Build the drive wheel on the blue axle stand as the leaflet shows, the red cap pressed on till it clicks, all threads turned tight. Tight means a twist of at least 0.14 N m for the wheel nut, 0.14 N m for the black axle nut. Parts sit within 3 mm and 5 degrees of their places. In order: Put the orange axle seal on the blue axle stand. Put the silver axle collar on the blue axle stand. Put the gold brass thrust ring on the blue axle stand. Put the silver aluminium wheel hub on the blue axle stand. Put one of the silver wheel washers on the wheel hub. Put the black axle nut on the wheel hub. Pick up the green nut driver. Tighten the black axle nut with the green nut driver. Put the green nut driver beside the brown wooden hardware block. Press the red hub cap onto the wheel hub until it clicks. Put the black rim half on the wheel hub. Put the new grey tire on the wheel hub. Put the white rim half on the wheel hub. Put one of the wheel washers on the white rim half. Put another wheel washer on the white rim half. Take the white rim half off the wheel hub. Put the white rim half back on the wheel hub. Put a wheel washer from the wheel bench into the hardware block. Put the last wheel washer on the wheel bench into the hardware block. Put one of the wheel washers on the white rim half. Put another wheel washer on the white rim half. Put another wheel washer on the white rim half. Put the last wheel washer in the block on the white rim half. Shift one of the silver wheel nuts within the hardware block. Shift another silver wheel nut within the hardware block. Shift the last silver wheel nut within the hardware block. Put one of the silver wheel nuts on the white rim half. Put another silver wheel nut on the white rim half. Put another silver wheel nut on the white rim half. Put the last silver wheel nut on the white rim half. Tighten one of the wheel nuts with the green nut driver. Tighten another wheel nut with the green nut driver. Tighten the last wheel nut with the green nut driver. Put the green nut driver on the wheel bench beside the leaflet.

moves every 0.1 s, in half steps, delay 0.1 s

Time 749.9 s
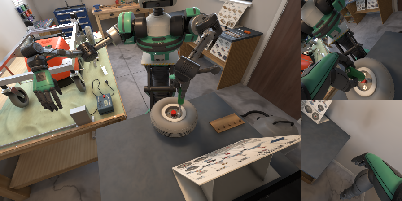C543 R387599367500600500539500408095t515492624i521602626m504602625r488603622l473600604e393586461 L527605373500600500500500400026t516474624i524431625m506434625r490457556l478458551e560552421

L502498500500426500500t500504500i500496500m500496500
L502498500500400502500t500505500i500496500m500493500r500502504l500502504
L502496500500392502500t500504500r500501504l500501503e614502525
L502496502502390502500r500502507l501502505
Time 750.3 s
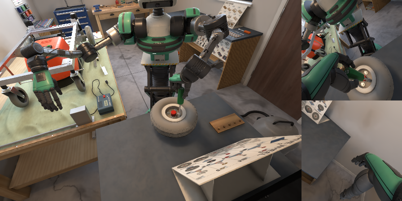C543 R387599366501600500539500408095t515492624i521602626m504602625r488603622l473600604e393586461 L527606373501600499542499409034t515477624i524427625m506429625r490458557l478459552e572553421

L502496500500390502500r500500504l500500503
L500496500500390502500t500501500m501500500r500500503l500500503
L500496500500390502500r500500502l500500502
L500496500500390502500r500500502e575470563
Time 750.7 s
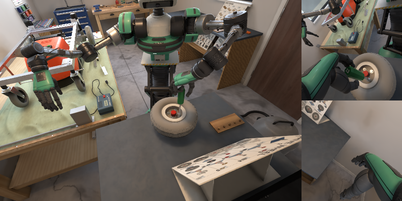C543 R387599367501600500539500408095t515492624i521602626m504602625r488603622l473600604e393586461 L528605373502600500594499465038t515480624i524426625m506426625r490459563l478460557e595552429

L500498502498392502500
L500498502498398502500r500501501l501500501e533444554
L498498502498406502500r500501501
L498496500498412502500e478414534
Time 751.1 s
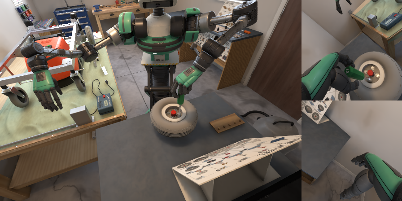C543 R387599367500600500539500408095t515492624i521602626m504602625r488603622l473600604e393586461 L528606373501600501592499539039t515480624i524426625m507426625r490459565l478460558e607544440

L496500502500418502500l500501501
L498500502500422500500
L500500502500420500500e444438509
L500498500500414500500e464478490
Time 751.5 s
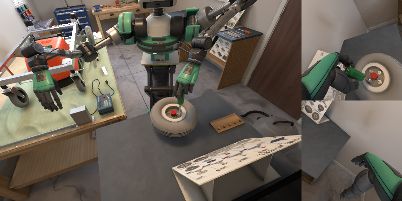C543 R387599367500600500539500408095t515492624i521602626m504602625r488603622l473600604e393587461 L527606374500600501554499584039t515480624i524426625m507426625r490460566l479461559e599526446

L500500498500410502500e476510470
L500500498500402500500e473528454
L500500498500394500500e463540442
L498500500500390500500
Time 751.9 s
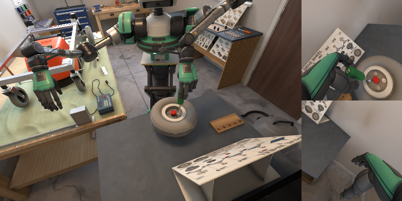C543 R387599367500600500539500408095t515492624i521602626m504602625r488603622l473600604e393586461 L528605374500600500493500600039t515480624i524426625m507426625r490460566l478461560e593525442

L498500500502390502500
L496500502502392502500
L498502504502392500500e412514463
L500504504504390500500
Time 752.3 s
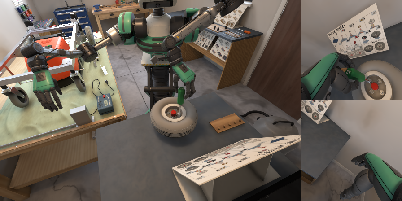C543 R387599367500600500539500408095t515492624i521602626m504602625r488603622l473600604e393587461 L528605373499600499425500566039t515480624i524426625m507426625r490460566l478461560e578529433

L498502502502398500500
L498502502502434500500
hold
hold
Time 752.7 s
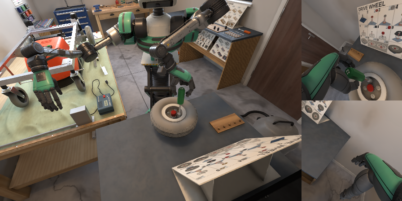C543 R387599366500600500539500408095t515492624i521602626m504602625r488603622l473600604e393586461 L527605373500600499400500506039t515480624i524426625m507426625r490460566l478461560e564535427

hold
hold
hold
Lt500495500i500504500m500505500
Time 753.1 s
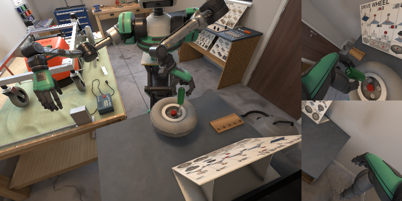C543 R387599367500600500539500408095t515492624i521602626m504602625r488603622l473600604e393586461 L528605374500600500400500505039t515480624i524426625m507426625r490460566l478461560e564535427

hold
Li500504500m500505500
Lt500496500i500504500m500505500
Li500504500m500505500
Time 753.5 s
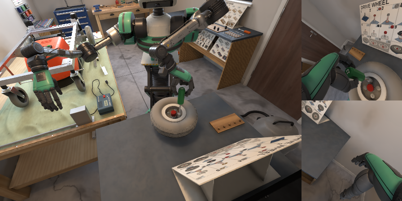C543 R387599367500600500539500408095t515492624i521602626m504602625r488603622l473600604e393586461 L528605374500600500400500505029t515475624i524431625m507431625r490460566l478461560e564535427

Lt500499500i500504500m500505500
Lt500498499i499500500m500501499
Lt500491498i499502499m499503498r500500499l500500499
Lt501485497i499504499m499505498r500500497l501500497
Lt501490498i500504499m500504498
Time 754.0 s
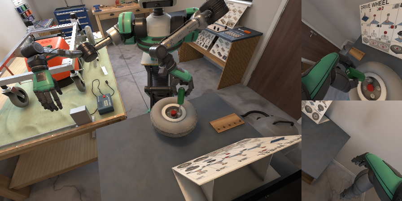C543 R387599367500600500539500408095t515492624i521602626m504602625r488603622l473600604e393586461 L528605374500600500400500505026t515474624i524432625m506434625r490460566l478461559e564535427

L500498500500502500500i499505499m500505499r500500497l501499497
L500498500500508500500r500500497l501499497
L500498500500532500500e516482512
L502498500500570500500r500500497l500500498
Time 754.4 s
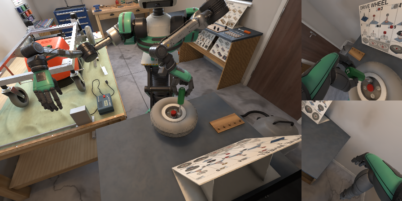C543 R387599367500600500539500408095t515492624i521602626m504602625r488603622l473600604e393586461 L528605373500600500400500507024t515473624i524432625m506435625r490460562l479460555e564535427

L502498502500596500500
L502498502498606500500t500491498m500504498r500499497l500500498e580476535
L502498500498608500500t500489497i500506499m500505498l500499498
L500498500500608500500t500488497i500507499e592498539
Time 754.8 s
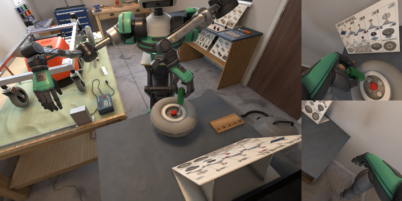C543 R387599367501600500539500408095t515492624i521602626m504602625r488603622l473600604e393586461 L528605373500600500422500562024t516473624i523432625m506435625r490460559l479460553e576530432

L500496500500606500500t500487497m500506498r499499499l500499499
L500496500498606500500t500486497i499508498m500507498l500499499e602542535
L502496500498606500500r500499499
L504498500500604500500r500498499
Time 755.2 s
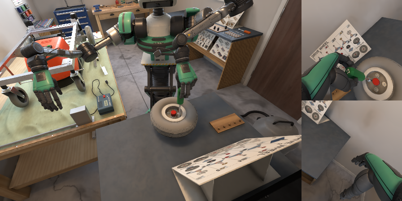C543 R387599366501600500539500408095t515492624i521602626m504602625r488603622l473600604e393586461 L527605374500600501488499599024t515473624i524433626m506435625r490459557l478459551e596533438

L504498500500600502500
L502496498500594502500
L502496498500590502500e530562500
L500498498500590502500e518582484
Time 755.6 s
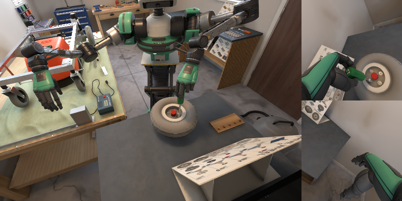C543 R387599367500600500539500408095t515492624i521602626m504602625r488603622l473600604e393587461 L528606374501600500556499583024t515473625i524433625m506436625r490457556l478458551e609544442

L502500498500592502500
L504500498500596500500
L500500500500602500500
L498500500500608500500
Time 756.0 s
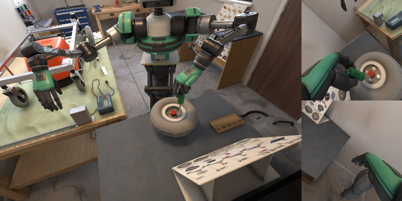C543 R387599367500600500539500408095t515492624i521602626m504602625r488603622l473600604e393586461 L528605373501600500595499531023t515473625i524433625m506436625r490457556l478458551e609557438

L498500500500610500500
L498502502500608500500
L500502502500608498500e399500447
L500502502500608498500
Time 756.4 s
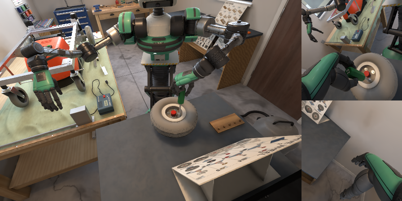C543 R387599366500600500539500408095t515492624i521602626m504602625r488603622l473600604e393586461 L528605373500600500590500456023t515473625i524433625m506436625r490457556l478458551e595563427

L498500502498608498500e385488459
L498500502500596498500
L500500502500578496500e414466487
Re500498498 L500502502498566496500e424444499
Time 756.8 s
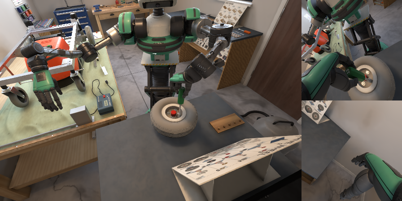C543 R387599366500600500539500408095t515492624i521602626m504602625r488603622l473600604e393587461 L527605373499600500537501407023t515473624i524433625m506436625r490457556l478458551e573561420

Re500500502 L504500500496554496500e436440505
L504500500498532498500
hold
hold
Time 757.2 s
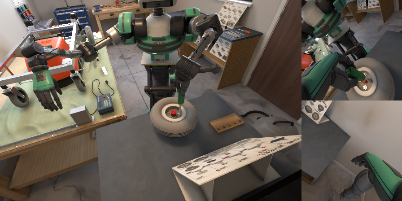C543 R387599367500600500539500408095t515492624i521602626m504602625r488603622l473600604e393586461 L527605374500600500500500400023t514473624i524433625m506436626r490457556l478458551e561552421

Lt502487496m500505498
L500500500500498498500t501494499i499503499m500502499
Lt500501500i500499500m500499500
L500500500500490500500t500501500i500499500
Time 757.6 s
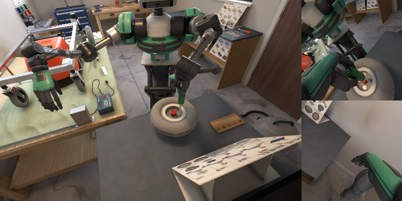C543 R387599367500600500539500408095t515492624i521602626m504602625r488603622l473600604e393586461 L528605373500600500500500400024t515473624i524433625m506435625r490457556l478458551e561552421

L502500500500454500500t500502500i500498500m500498500e542508499
L502500500500416500500t500502500i500498500m500498500
L504498500500396502500t500504500i500496500m500496500
L504498500500390502500t500505500i500495500m500493500r500502503l500502504e618508527
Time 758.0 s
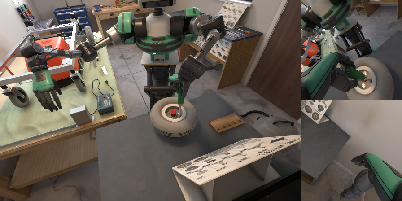C543 R387599366501600500539500408095t515492624i521602626m504602625r488603622l473600604e393586461 L527606373501600499530499405028t514475624i524431625m506433626r490457556l478458551e568553421

L502494500500390502500i500497500r500503504l500501503
L500496500500390502500r500501505l501502506
L500492500500390502500t501501500r500501503l501501504
L500496500500388504500l500500503e585470563
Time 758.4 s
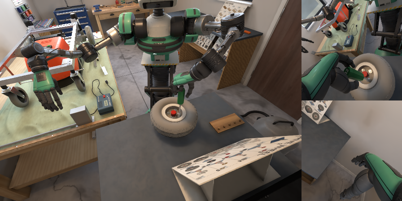C543 R387599366500600500539500408095t515492624i521602626m504602625r488603622l473600604e393587461 L528606373502600500588498453038t514480624i524426625m506426626r490459560l478460555e592553427

L500496500498390504500r500500502l500500502
L500496502498392502500i499500500r500500502
L500498502498400502500r500500502e523440550
L498498500498408502500r500500502l501500501
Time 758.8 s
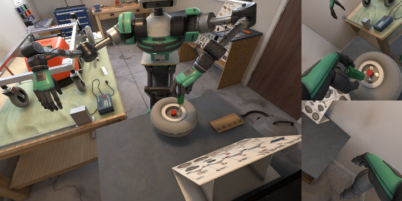C543 R387599367500600500539500408095t515492624i521602626m504602625r488603622l473600604e393587461 L528606373501600501596499529039t515480624i524426625m506426626r490460563l478461558e606546439

L498498500500414502500r500500502
L498498502500418500500r500500502e442400525
L500498502500420500500e434412517
L500498502500418500500e448450503
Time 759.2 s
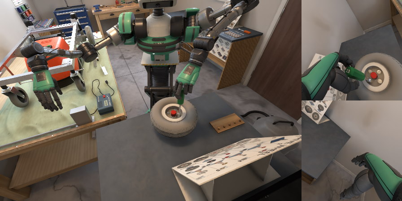C543 R387599367500600500539500408095t515492624i521602626m504602625r488603622l473600604e393587461 L528606374500600501561499579039t515480624i523426625m506426626r490460565l479461559e602529446

L498502502500412502500e468492482
L500502498500406500500e474516464
L500500496500400500500e469534448
L498500498500394502500e455538441
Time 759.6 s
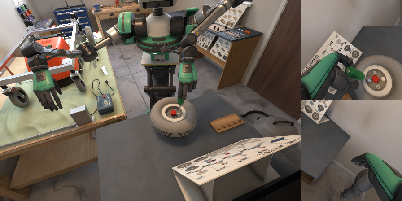C543 R387599367500600500539500408095t515492624i521602626m504602625r488603622l473600604e393586461 L528605374500600500504500600039t515480624i523426625m506426626r490460566l479461559e593524444

L498500502502390502500
L498500502502388500500
L498502502502390500500
L496502504502390500500e412520463
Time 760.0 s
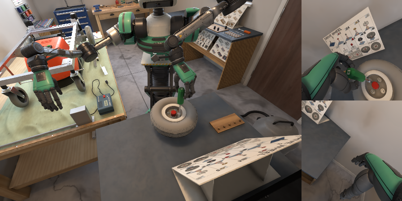C543 R387599366500600500539500408095t515492624i521602626m504602625r488603622l473600604e393586461 L528605373499600499433500574039t515480624i523426625m506426626r490460566l479461559e581529434

L498502502504390500500
L498500502502406500500
L500500502502448500500
hold
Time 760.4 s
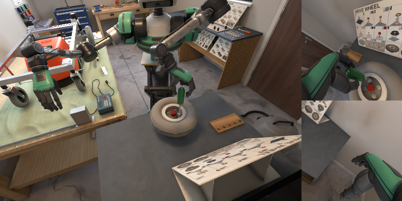C543 R387599367500600500539500408095t515492624i521602626m504602625r488603622l473600604e393586461 L527605373500600499400500509039t515480624i523426625m506426626r490460566l479461559e565534428

hold
L500500502500500502500
hold
L500500500500500500500
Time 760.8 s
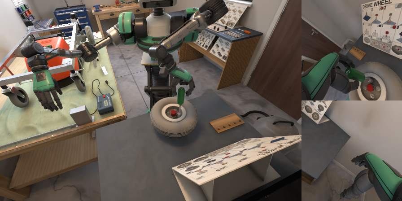C543 R387599367500600500539500408095t515492624i521602626m504602625r488603622l473600604e393586461 L528605374500600500400500502039t515480624i523426625m506426626r490460566l479461559e564535427

Lt500495500i500504500m500505500
Li500505500m500506500
Lt500495500i500505500m500506500
Lt500496500i500505500m500506500
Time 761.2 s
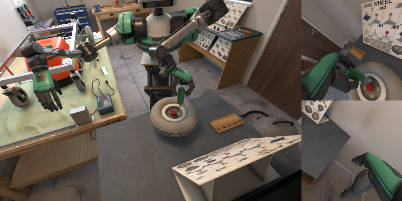C543 R387599366500600500539500408095t515492624i521602626m504602625r488603622l473600604e393586461 L528605373500600500400500502032t515477624i523430625m506430626r490460566l479461559e564535427

Lt500496500i500505500m500506500
Lt499500500i500501500m500506500
Lt500495499i500502499m500502499
Lt501489497i500504499m500503498r500500498l500500498
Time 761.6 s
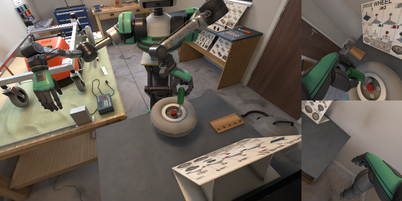C543 R387599367500600500539500408095t515492624i521602626m504602625r488603622l473600604e393586461 L528605373500600500400500502026t515476625i524433626m506436626r490460566l479461559e564535427

Lt501487497i500505499r500500497
Lt501489497m500504498r500500497l501500497
L500500500500502500500i499507499m500505498r500500497
L500500500500508500500t500489498i499507498r500500497l501499498
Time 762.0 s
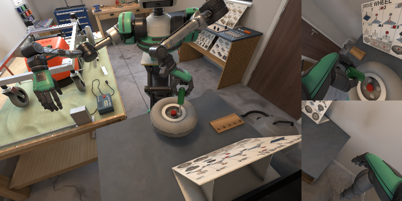C543 R387599367500600500539500408095t515492624i521602626m504602625r488603622l473600604e393586461 L528605373500600500400500502024t515473624i524433626m506435625r490460563l479461557e564535427

L500498500500526500500r500500497l500500498e510484510
L500498500500562500500r500500497l500500498
L502498500500592500500t501488497l500500498
L502498502498606500500t502487496m500505498r500499497l500499498e578474533
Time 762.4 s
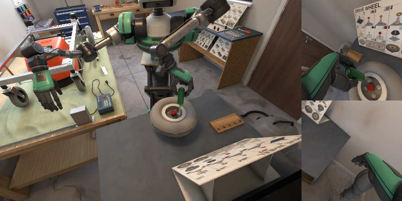C543 R387599366501600500539500408095t515492624i521602626m504602625r488603622l473600604e393586461 L527605373500600500403500523024t515474625i524434625m506436625r490460560l479460554e567533429

L502498502498608500500t502485496i499507498m500506498l500499498
L502496502498608500500i498508498e590494539
L500496500500608500500r499499499l500499499
L500496500500608500500l500499499e602536535
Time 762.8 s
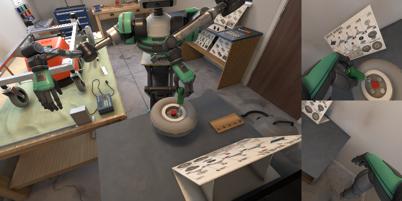C543 R387599367501600500539500408095t515492624i521602626m504602625r488603622l473600604e393587461 L528605374500600500446500584023t515473624i524433625m506436625r490459557l479459552e584529435

L502496500498606500500
L504498500498604500500r500498499
L504498500500600500500
L502496498500594502500
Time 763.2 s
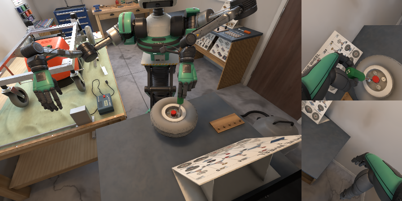C543 R387599366501600500539500408095t515492624i521602626m504602625r488603622l473600604e393586461 L527606374501600500520499598023t515473624i523433625m506436625r490458556l478458551e603537441

L502496496500588502500
L502498496500588502500e520568490
L502498498500590500500e508584476
L504500500500596500500
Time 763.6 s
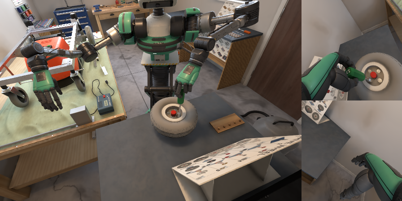C543 R387599367500600500539500408095t515492624i521602626m504602625r488603622l473600604e393586461 L527605374501600500576499565023t515473624i523433625m506436625r490457556l478458551e611549441

L502500500500602500500
L498500500500606500500
L498500500500608500500
L498502500500610500500
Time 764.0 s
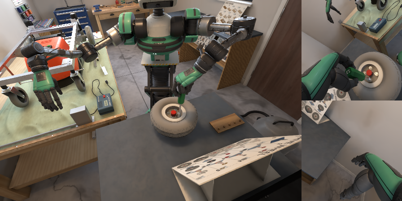C543 R388599367500600500539500408095t515492624i521602626m504602625r488603622l473600604e393587461 L528605373501600500600499500023t515473624i523433625m506436625r490457556l478458551e605560434

L498502502500610498500e401504445
L498502502500610498500e389486451
L500500502500608498500
L500500502498600498500
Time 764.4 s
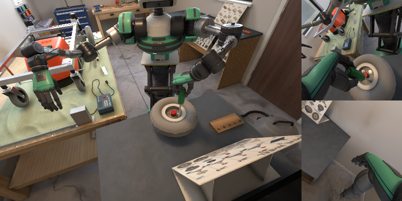C543 R387599366500600500539500408095t515492624i521602626m504602625r488603622l473600604e393586461 L528605373499600500571500430023t515473624i523433625m506436625r490457556l478458551e585562423

L498500502498582496500e414478483
Re500500498 L498500502498568496500e422450495
Re500500498 L502500500498560496500e426438503
L504500498498540498500e448456505
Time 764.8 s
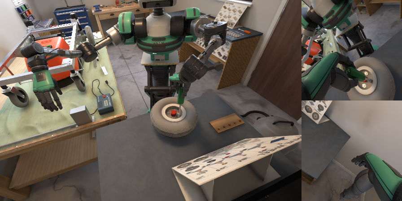C543 R387599366500600500539500408095t515492624i521602626m504602625r488603622l473600604e393586461 L527605374499600500518500402023t515473624i523433625m506436625r490457556l478458551e567557420

L502498498500518498500
hold
hold
hold
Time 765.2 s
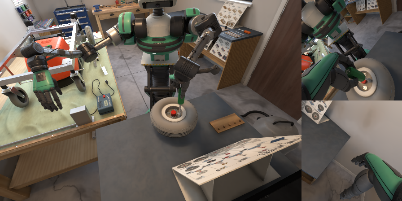C543 R387599367500600500539500408095t515492624i521602626m504602625r488603622l473600604e393587461 L527605373500600500499500400023t515473624i523433625m506436625r490457556l478458551e560552421

hold
Lt501491498i500505499m500504499
L500500500500498500500t500499500i500501500m500501500
Lt500501500i500499500m500499500
L502500500500490500500t500501500i499498500m500498500
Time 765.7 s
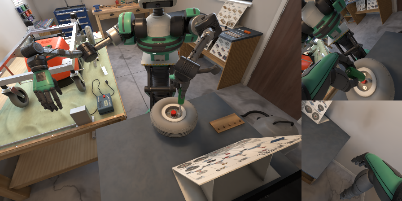C543 R387599367500600500539500408095t515492624i521602626m504602625r488603622l473600604e393587461 L527605373500600500500500400024t515474624i524433626m506436626r490457556l478458551e560552421

L502500502500454500500t500502500i500498500m500498500e550512501
L502500500500416500500t500502500i500497500m500497500
L504498500500396502500t500506500i500495500m500492500r500502502l500501502
L502496500500390502500t500504500r500501504l501503503e620502531
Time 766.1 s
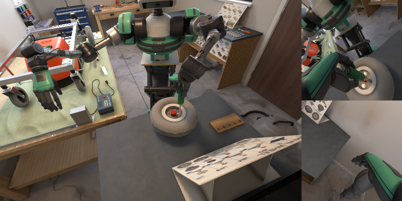C543 R387599367501600500539500408095t515492624i521602626m504602625r488603622l473600604e393587461 L527606373501600500530500405029t515476624i523430626m506433626r490457556l478458551e568553421

L502494502500390502500r500503504l501502505
L500494500500390502500r500501505
L500496500500390502500r500500504l500500502
L500496500500390502500r500500504l500500502
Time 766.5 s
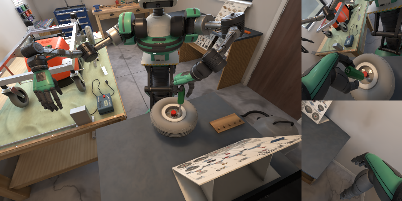C543 R387599367500600500539500408095t515492624i521602626m504602625r488603622l473600604e393587461 L528605373501600500588499453039t515480624i523426626m506426626r490460561l479461556e592553427

L500498500498390502500r500500502e569464563
L498498502498392502500r500500502l500500502
L498496502498400502500r500500502e521434550
L498498502500408502500l500500502
